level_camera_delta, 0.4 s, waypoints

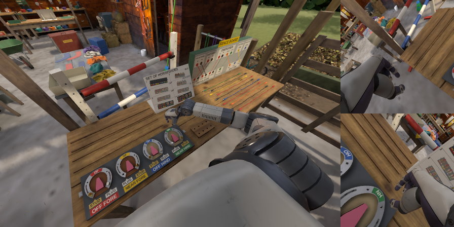R 2 630 478, 0 100 -1, -82 0 57, 13, tips 15 27 124, 15 67 126, 7 44 75, -10 40 66, -22 39 59. L -598 376 99, 0 100 0, 23 0 -97, 10, tips 15 -29 125, 15 -65 125, 7 -43 74, -10 -40 66, -21 -39 59. Base. Camera 1574, 0 75 67, 100 0 0

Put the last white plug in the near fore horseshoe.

R604510615500506500501t500500500i500500500m500500500r500500500l500499499 L500500500500500500499t501501500i500501500m500500500r500500500l500500500 B500500500
